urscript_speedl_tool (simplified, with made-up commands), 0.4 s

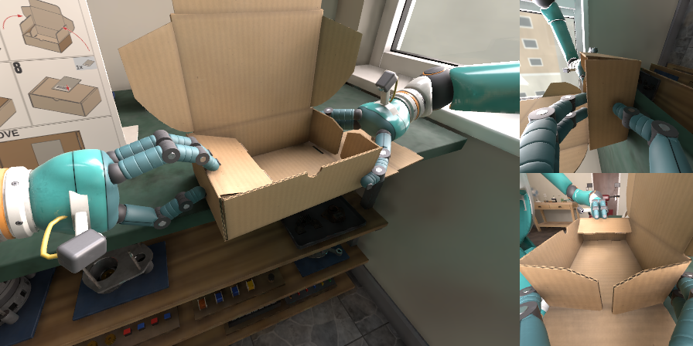R 115 210 328, -86 31 -40, -44 -5 90, 126, tips 0 -85 137, 12 86 137, -12 86 138. L -78 185 218, 80 30 52, -28 95 -13, 33, tips 0 18 143, 12 -33 148, -12 -32 148. Base. Head -27 38. Camera 1035, 0 61 79, 100 0 0

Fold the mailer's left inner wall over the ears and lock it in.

right: speedl(in_tool([0.001, 0.000, 0.001, 0.01, 0.00, 0.00]), a=5)
right: rq_move(0)
right: set_thumb([0.000, 0.001, 0.003])
right: set_index([0.000, -0.001, 0.002])
right: set_middle([0.000, 0.000, 0.000])
left: speedl(in_tool([0.000, -0.068, -0.010, -0.61, 0.00, 0.07]), a=5)
left: rq_move(221)
left: set_thumb([0.000, -0.011, -0.004])
left: set_index([0.000, 0.006, -0.003])
left: set_middle([0.000, 0.009, -0.004])
set_base([0.000, 0.000, 0.000])
set_head([0.00, 0.00])
